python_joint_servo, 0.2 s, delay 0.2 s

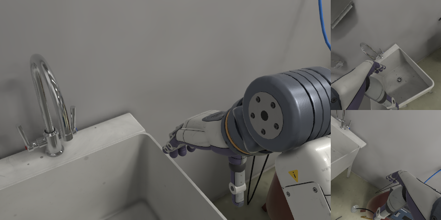R joints 138 20 -88 83 99 -97 65, 492 -27 1139, 0 0 -100, 100 0 0, 96, tips 15 -12 123, 21 106 124, 4 106 125, -13 107 122, -28 104 102. L joints -2 131 35 72 123 -89 8, 451 432 1199, 0 0 -100, -100 0 0, 96, tips 15 12 123, 21 -106 124, 4 -106 125, -13 -107 122, -28 -104 102. Torso joints 465. Base. Camera 211 681 1576, 65 -44 -62, -54 -84 3
right.servo_j([2.401, 0.341, -1.529, 1.454, 1.732, -1.693, 1.127])
right.gripper.move(0.096)
right.move_thumb(0.015, -0.012, 0.123)
right.move_index(0.021, 0.106, 0.124)
right.move_middle(0.004, 0.106, 0.125)
right.move_ring(-0.013, 0.107, 0.122)
right.move_little(-0.028, 0.104, 0.102)
left.servo_j([-0.035, 2.292, 0.608, 1.262, 2.147, -1.552, 0.132])
left.gripper.move(0.096)
left.move_thumb(0.015, 0.012, 0.123)
left.move_index(0.021, -0.106, 0.124)
left.move_middle(0.004, -0.106, 0.125)
left.move_ring(-0.013, -0.107, 0.122)
left.move_little(-0.028, -0.104, 0.102)
torso.move(0.465)
base.move(0.000, 0.000, 0.000)

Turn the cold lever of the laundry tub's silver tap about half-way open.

right.servo_j([2.394, 0.343, -1.532, 1.448, 1.729, -1.689, 1.119])
left.servo_j([-0.049, 2.300, 0.610, 1.256, 2.150, -1.547, 0.131])
base.move(0.007, 0.000, -0.021)
